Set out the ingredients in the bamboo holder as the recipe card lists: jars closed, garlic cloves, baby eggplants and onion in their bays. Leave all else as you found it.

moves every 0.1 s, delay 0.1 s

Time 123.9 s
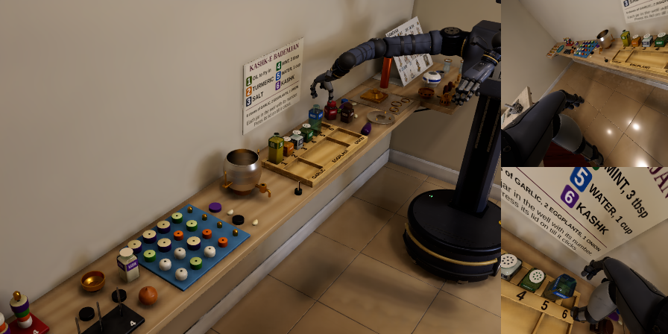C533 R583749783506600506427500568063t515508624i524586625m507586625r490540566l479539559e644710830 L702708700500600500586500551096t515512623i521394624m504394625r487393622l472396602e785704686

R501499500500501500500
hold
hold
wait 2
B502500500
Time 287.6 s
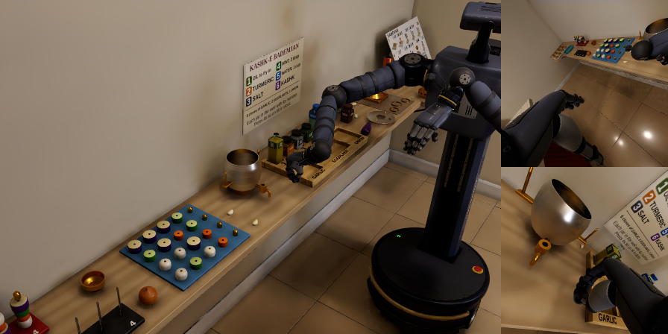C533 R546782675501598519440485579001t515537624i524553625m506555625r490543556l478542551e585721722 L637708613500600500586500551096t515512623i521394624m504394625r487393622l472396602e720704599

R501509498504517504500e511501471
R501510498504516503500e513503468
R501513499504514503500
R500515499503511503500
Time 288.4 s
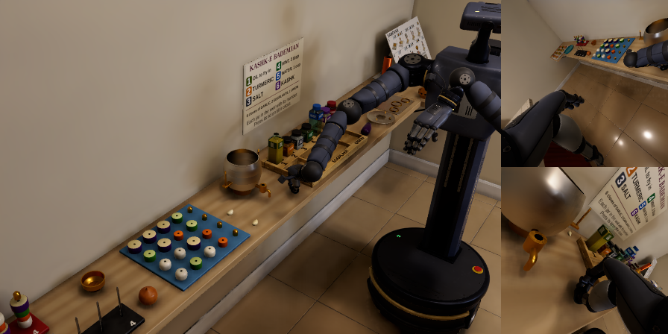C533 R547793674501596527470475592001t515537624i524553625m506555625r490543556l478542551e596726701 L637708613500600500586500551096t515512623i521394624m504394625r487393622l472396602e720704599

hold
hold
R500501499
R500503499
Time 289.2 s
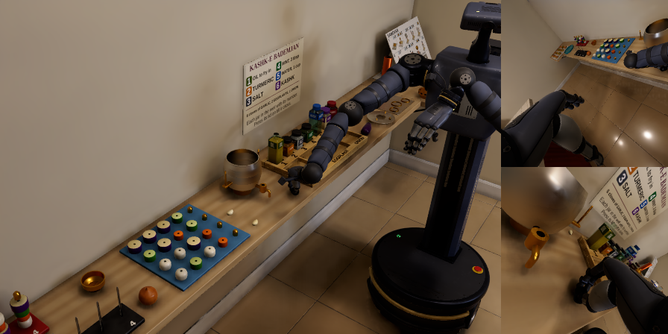C533 R547794674501596526470475592001t515537623i524553625m506554625r490543556l478542551e597727699 L637708613500600500586500551096t515512623i521394624m504394625r487393622l472396602e720704599

R499500500t501509498i499494498m500495498
R500500500500500500500
R500501501
Rt500509497
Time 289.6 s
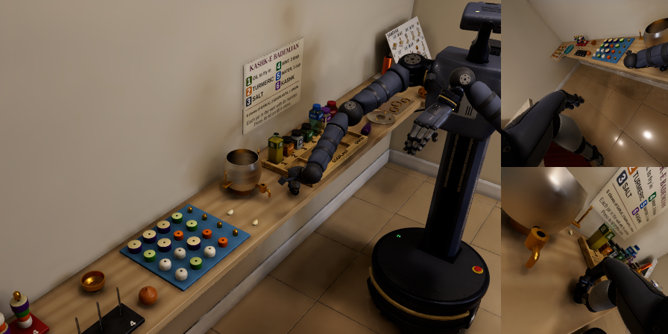C533 R547794674501596526470475592001t515538624i524553625m506555625r490543556l478542551e597727699 L637708613500600500586500551096t515512623i521394624m504394625r487393622l472396602e720704599

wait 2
Rt500505498i499496498m500497498
Rt500501500i500499500m500499500
Rt500499500i500501500m500501500
Rt500498500i500503500m500503500
Rt500497500i500504500m500504500
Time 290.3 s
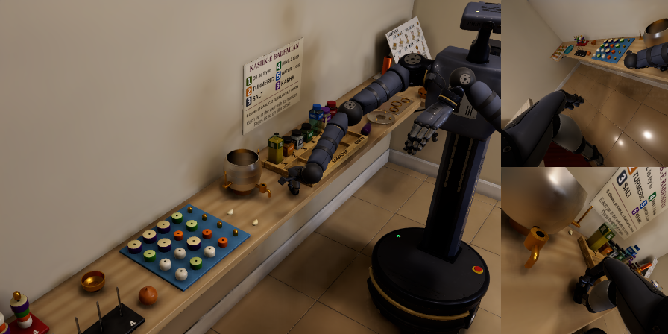C533 R547794674501596526470475592003t515536624i524553625m506555625r490543556l478542551e597727700 L637708613500600500586500551096t515512623i521394624m504394625r487393622l472396602e720704599

Rt500497500i500504500m500504500
Ri500503500
Rt501497500
R500500500t501493500i500506500m500504500r500498502l500499502
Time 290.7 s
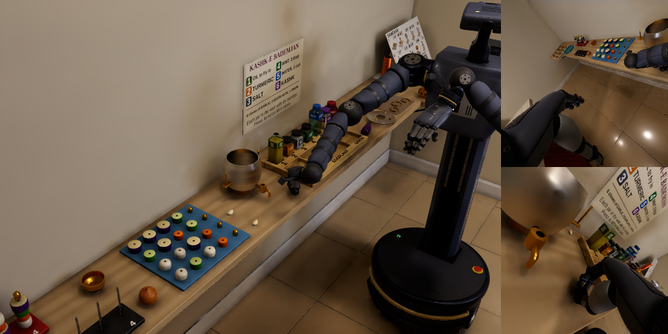C533 R547795674501596526470475592009t514534624i524558625m506559625r490543556l478542551e597727700 L637708613500600500586500551096t515512623i521394624m504394625r487393622l472396602e720704599

R500499500t501492501m500504500r500499504l500499503
R500497499t501489501i500507500m500506500r500497505l501497504
R500496498t500490501r500499506l501499505
R500496499t500489500i499506500m500506500r500500504
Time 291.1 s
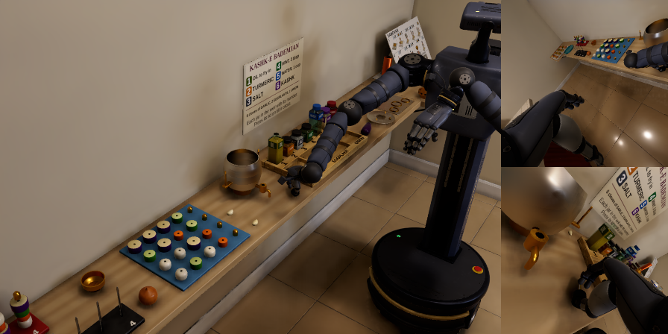C533 R547794674501596526470475592024t516525624i524564625m506564625r490541560l478539555e597726700 L637708613500600500586500551096t515512623i521394624m504394625r487393622l472396602e720704599

R500496499r500501503l500500503
R500496499t500492500i500505500m500505500r500500502
R500495499t500501500r500500502l500500502
R500495499t500502500i500505500m500505500
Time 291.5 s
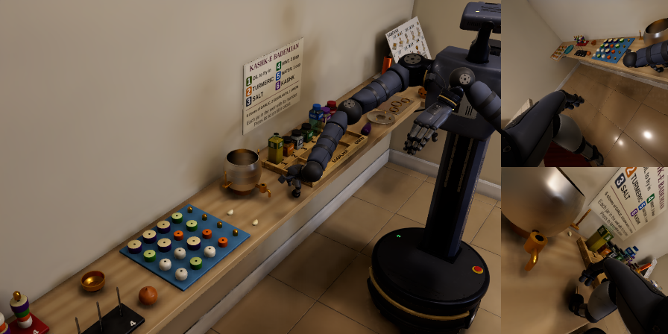C533 R547792673501596526470475592040t515515624i524570625m506570625r490541564l478539558e596725700 L637708613500600500586500551096t515512623i521394624m504394625r487393622l472396602e720704599

R500494498t500504500r500499501
R501492498t500501500i500503500m500504500r500499501
R501489497
R500487497
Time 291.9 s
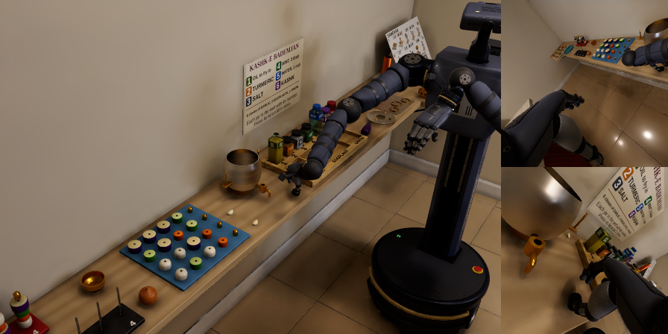C533 R547789673501596526470475592041t515519624i524575625m506575625r490540566l478539559e595724700 L637708613500600500586500551096t515512623i521394624m504394625r487393622l472396602e720704599

R500488497
R500491498
hold
R500498500
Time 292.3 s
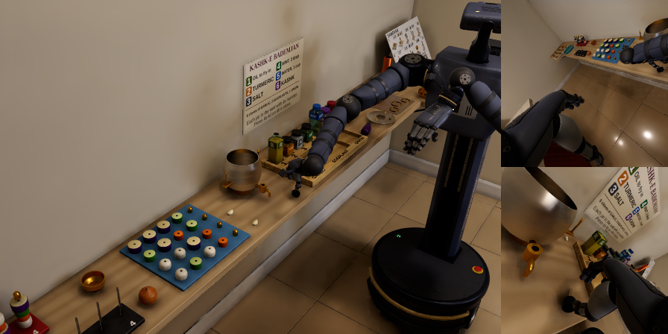C533 R547784671501596526470475592042t515519624i524575625m506576625r490540566l478539559e595721700 L637708613500600500586500551096t515512623i521394624m504394625r487393622l472396602e720704599

hold
hold
R500500500
hold
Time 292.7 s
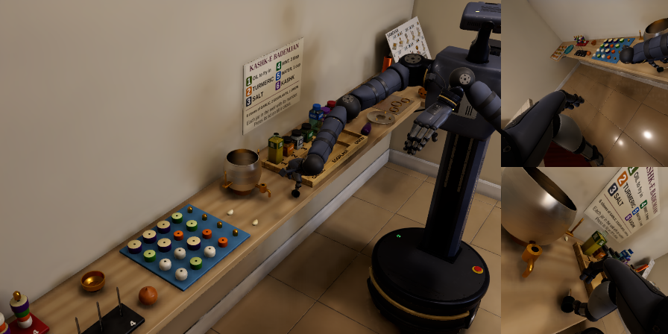C533 R547784671501596526470475592042t515519624i524575625m506576625r490540566l478539559e594721700 L637708613500600500586500551096t515512623i521394624m504394625r487393622l472396602e720704599

Ri500501500m500499500
Rt500494502i499508502m499492497
R500500500t500484502i496518502m498476482
Rt499475500i493524500m499472466
Rt500476497i494522496m501480459
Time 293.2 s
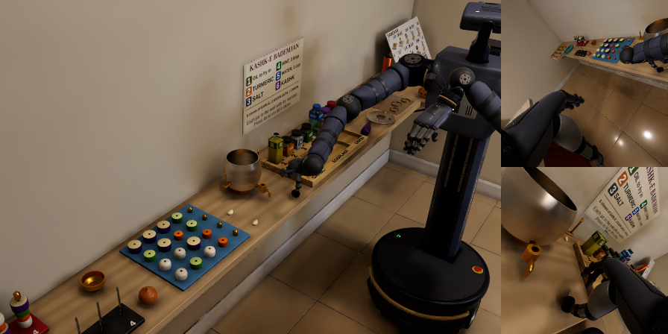C533 R547784671501596526470475592050t515508626i522588627m505558614r490540566l478539559e595721700 L637708613500600500586500551096t515512623i521394624m504394625r487393622l472396602e720704599

Ri495513497
Rm501497484
hold
Rm500499496
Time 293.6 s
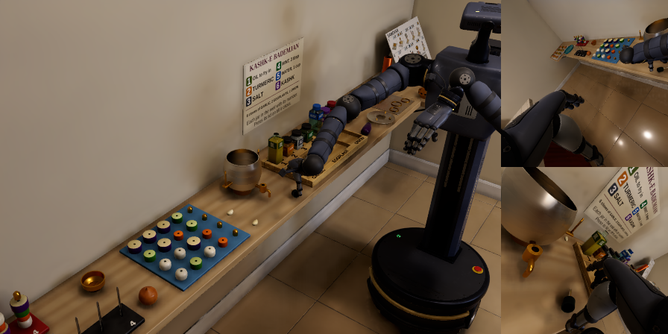C533 R547784671501596526470475592071t515488623i516606624m506544577r490540566l478539559e595721700 L637708613500600500586500551096t515512623i521394624m504394625r487393622l472396602e720704599

hold
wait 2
R500494500498496500500t500514502i500486502
R500489500496492501500t500517502i500482502
R500490501494489502500t500515501i500485501
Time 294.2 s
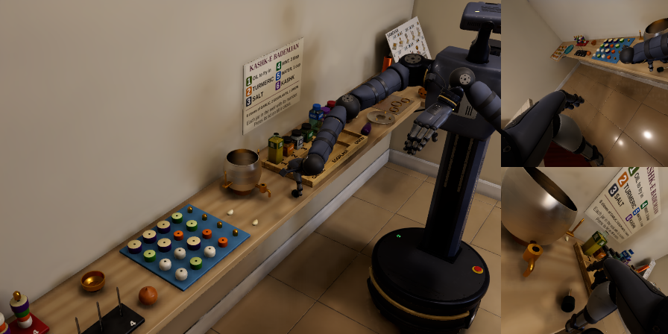C533 R547783671500597525468476592067t515491624i515602624m506544574r490540566l478539559e593720702 L637708613500600500586500551096t515512623i521394624m504394625r487393622l472396602e720704599

R501495501492487501500t500510500i500489500e483487532
R502499501492485501500t500510500i500489500e485487531
R502500501492484501500t500513500i500489500
R502500501491484501500t500503500i500498500
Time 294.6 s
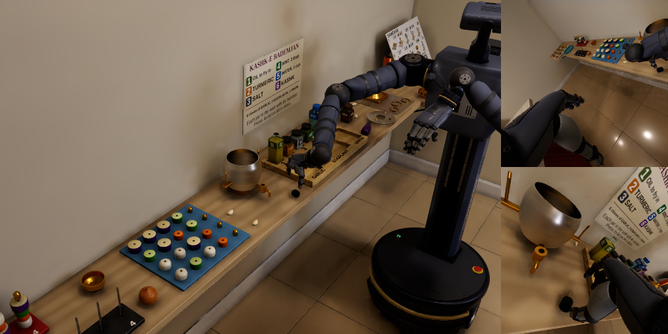C533 R547781671494599514451484586040t515509625i515583626m506544574r490540566l478539559e585715716 L637708613500600500586500551096t515512623i521394624m504394625r487393622l472396602e720704599

R501500501491484502500t500507499i500494499m500500498r500500498l501500499
R501501501491484502500t500502500i500497500m501500500r500501500l501500500
R501500501491484501500t500503500m500500501r500500501
R500500501491485501500t500501500i500498500m500500501r500500501
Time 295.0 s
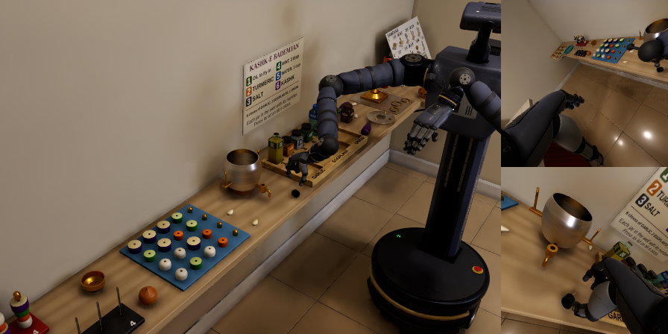C533 R547781671490599499431494572027t515517624i515575625m506544573r490540565l479539559e581713729 L637708613500600500586500551096t515512623i521394624m504394625r487393622l472396602e720704599

R500500501491485502500t500507499i500492499m500500498r500500498l500500499
R501501501491484502500t500501500i499500500m500500499r500500499l500499500
R500501501491484502500i500502500m500500501r500500501
R500501501491484501500r500500501l500500501
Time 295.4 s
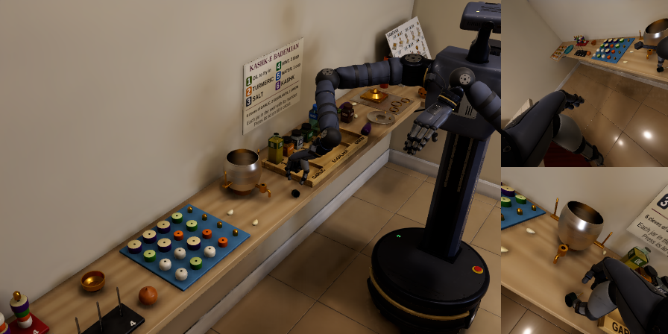C533 R547781671490598483416501554021t515521624i515570625m506544573r490540565l479539559e580711742 L637708613500600500586500551096t515512623i521394624m504394625r487393622l472396602e720704599

R500500501491484501500i500502500m500500501
R500500501491484502500
R500501501491484502500
R500501501491484502500
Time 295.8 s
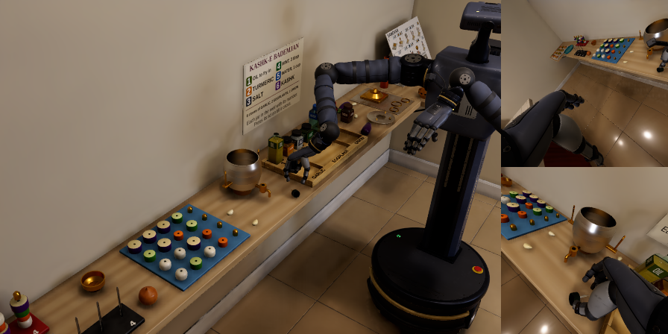C533 R548782670494594467405505531025t515519625i515575625m506544575r490540566l479539560e580711755 L637708613500600500586500551096t515512623i521394624m504394625r487393622l472396602e720704599

R499500501491484502500
R499500501491484502500
R499501501491484501500
R500501500491484501500
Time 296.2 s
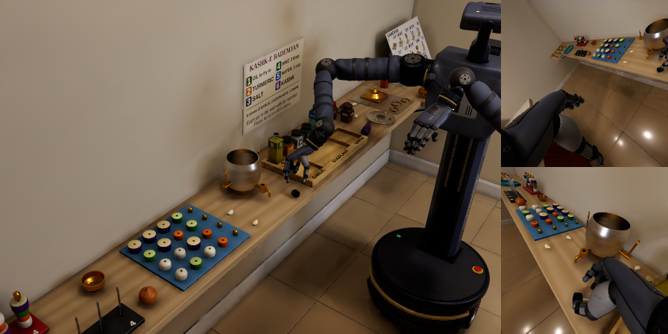C533 R548782670501589454400504506025t515519625i515575625m506544575r490540566l479539560e582710766 L637708613500600500586500551096t515512623i521394624m504394625r487393622l472396602e720704599

R499501500491485502500
R499501500492487502500
R500501500494488501500
R500500501495491501500
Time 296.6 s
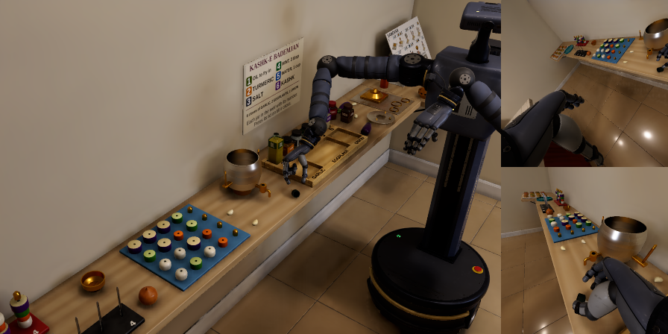C533 R548782670511583445401501483025t515519625i515575625m506544575r490540566l479539560e584710772 L637708613500600500586500551096t515512623i521394624m504394625r487393622l472396602e720704599

R500500500496495500500
R500500500498498500500
R500500500
hold
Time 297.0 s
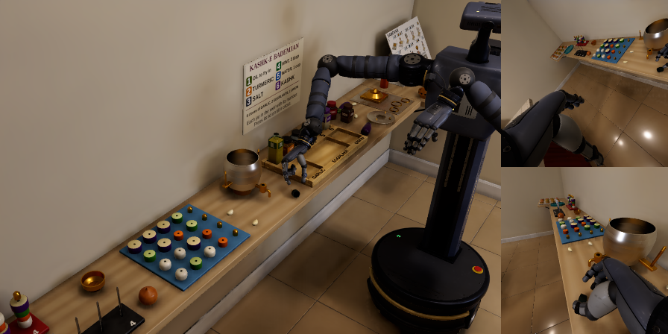C533 R548782670516580441404500474025t515519625i515575625m506544575r490540566l479539560e585710774 L637708613500600500586500551096t515512623i521394624m504394625r487393622l472396602e720704599

hold
R501509500501499500500
R501518500
R501524500500499500500
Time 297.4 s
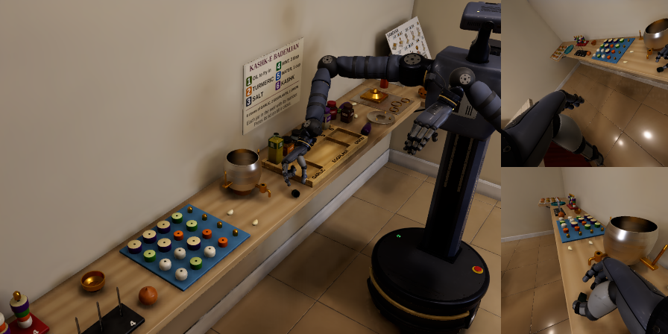C533 R548785670516580442404500473025t515519625i515575625m506544575r490540566l479539560e585710773 L637708613500600500586500551096t515512623i521394624m504394625r487393622l472396602e720704599

R500525500
R500520500
R500512500
R500505501
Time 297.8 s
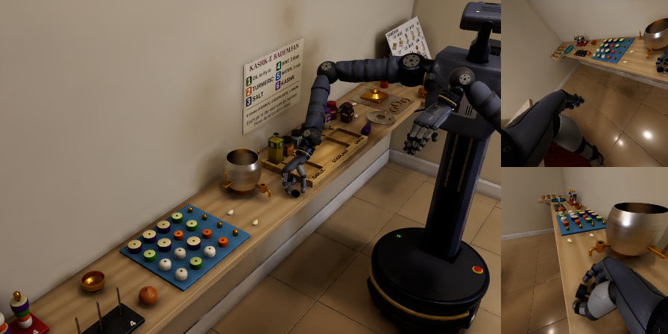C533 R548794670517580442404500472025t515519625i515575625m506544575r490540566l479539560e585715770 L637708613500600500586500551096t515512623i521394624m504394625r487393622l472396602e720704599

R501501500
hold
Rt500505500i500496500
Rt500506500
Rt500506500i500495500
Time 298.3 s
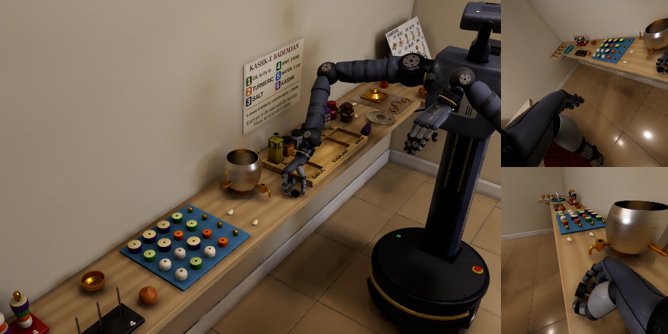C533 R548795670516580442404500472024t515520625i515574625m506543575r490540566l479539560e585716770 L637708613500600500586500551096t515512623i521394624m504394625r487393622l472396602e720704599

Rt500505500i500495500
Rt500505500i500495500
Rt500505500i500495500
Rt499500500i500498500
